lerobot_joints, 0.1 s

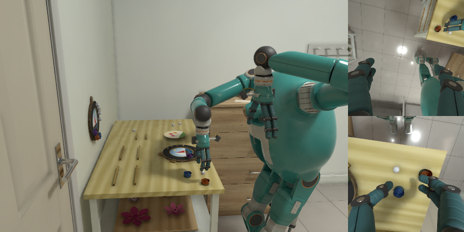R joints 81 15 -63 82 69 -97 -14, 430 72 67, 0 -1 -100, -4 100 -1, 54, tips 0 -36 145, 12 35 146, -12 35 146. L joints 98 102 -60 128 -61 99 -38, 307 321 314, -1 0 -100, 0 -100 0, 126, tips 0 75 145, 12 -74 147, -12 -74 147. Torso joints 473. Base. Camera 786 1139 619, -20 -94 -28, -98 21 0
{"right_j1.pos": 81.3, "right_j2.pos": 15.0, "right_j3.pos": -62.7, "right_j4.pos": 81.6, "right_j5.pos": 69.0, "right_j6.pos": -97.2, "right_j7.pos": -14.3, "right_grip.pos": 43, "right_thumb_x.pos": 0.0, "right_thumb_y.pos": -36.2, "right_thumb_z.pos": 145.3, "right_index_x.pos": 11.5, "right_index_y.pos": 34.6, "right_index_z.pos": 146.2, "right_middle_x.pos": -11.5, "right_middle_y.pos": 34.7, "right_middle_z.pos": 146.5, "left_j1.pos": 98.0, "left_j2.pos": 102.5, "left_j3.pos": -60.3, "left_j4.pos": 127.7, "left_j5.pos": -61.0, "left_j6.pos": 98.9, "left_j7.pos": -37.9, "left_grip.pos": 100, "left_thumb_x.pos": 0.0, "left_thumb_y.pos": 75.1, "left_thumb_z.pos": 145.4, "left_index_x.pos": 11.5, "left_index_y.pos": -74.1, "left_index_z.pos": 146.5, "left_middle_x.pos": -11.5, "left_middle_y.pos": -74.1, "left_middle_z.pos": 146.5, "t1.pos": 473.1, "forward.pos": 0.0, "left.pos": 0.0, "turn_left.pos": 0.0}

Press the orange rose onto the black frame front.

{"right_j1.pos": 83.3, "right_j2.pos": 8.4, "right_j3.pos": -63.3, "right_j4.pos": 73.7, "right_j5.pos": 67.7, "right_j6.pos": -95.4, "right_j7.pos": -15.1, "right_grip.pos": 43, "right_thumb_x.pos": 0.0, "right_thumb_y.pos": -37.2, "right_thumb_z.pos": 145.3, "right_index_x.pos": 11.5, "right_index_y.pos": 34.9, "right_index_z.pos": 146.2, "right_middle_x.pos": -11.5, "right_middle_y.pos": 34.8, "right_middle_z.pos": 146.5, "left_j1.pos": 98.0, "left_j2.pos": 102.4, "left_j3.pos": -60.3, "left_j4.pos": 127.7, "left_j5.pos": -61.0, "left_j6.pos": 98.8, "left_j7.pos": -37.9, "left_grip.pos": 100, "left_thumb_x.pos": 0.0, "left_thumb_y.pos": 75.1, "left_thumb_z.pos": 145.4, "left_index_x.pos": 11.5, "left_index_y.pos": -74.1, "left_index_z.pos": 146.5, "left_middle_x.pos": -11.5, "left_middle_y.pos": -74.1, "left_middle_z.pos": 146.5, "t1.pos": 473.1, "forward.pos": 0.1, "left.pos": 0.1, "turn_left.pos": 0.0}
